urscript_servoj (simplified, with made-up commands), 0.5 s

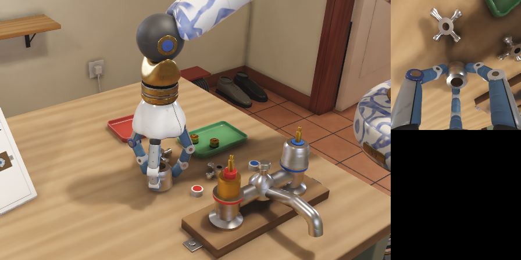R joints 5 55 -2 66 2 59 -123, 652 -60 27, 0 0 -100, -43 90 0, 42, tips 0 -28 146, 26 15 146, -26 15 146. Torso joints 491. Camera 970 633 556, -42 -76 -50, -88 47 4
servoj([0.0841, 0.9632, -0.0335, 1.1479, 0.0360, 1.0276, -2.1421])
rq_move(179)
set_thumb([0.000, -0.028, 0.146])
set_index([0.026, 0.015, 0.146])
set_middle([-0.026, 0.015, 0.146])
set_torso([0.491])

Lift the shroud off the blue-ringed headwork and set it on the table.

servoj([0.0415, 0.6970, -0.0244, 1.3659, 0.0210, 1.0722, -2.0895])
rq_move(152)
set_thumb([0.000, -0.036, 0.146])
set_index([0.032, 0.018, 0.146])
set_middle([-0.032, 0.019, 0.146])
